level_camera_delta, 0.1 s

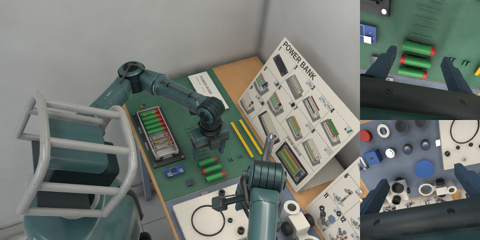R 153 855 415, 0 100 0, -36 0 93, 110. L 82 1070 779, 0 100 0, 93 0 36, 76. Base. Camera 1125, -1 76 65, 100 1 0

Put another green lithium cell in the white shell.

R500500500 L499519498500500500500 B500500500
